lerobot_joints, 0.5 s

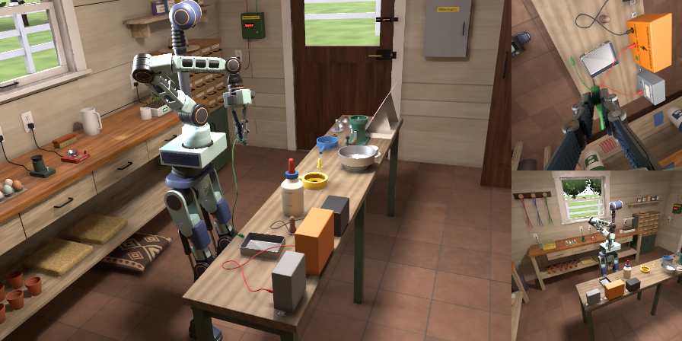R joints 109 46 119 126 120 -81 -53, 356 -195 439, 19 -29 -94, 97 -11 23, 13. Torso joints 443. Base. Camera 1121 -1833 1078, -37 84 -40, 93 37 -7
{"j1.pos": 109.1, "j2.pos": 46.2, "j3.pos": 119.1, "j4.pos": 126.1, "j5.pos": 120.0, "j6.pos": -80.5, "j7.pos": -53.0, "grip.pos": 9, "t1.pos": 443.2, "forward.pos": 0.0, "left.pos": 0.0, "turn_left.pos": 0.0}

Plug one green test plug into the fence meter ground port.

{"j1.pos": 112.6, "j2.pos": 47.7, "j3.pos": 105.8, "j4.pos": 125.7, "j5.pos": 105.6, "j6.pos": -68.7, "j7.pos": -38.3, "grip.pos": 0, "t1.pos": 443.1, "forward.pos": 0.0, "left.pos": 0.0, "turn_left.pos": 0.0}
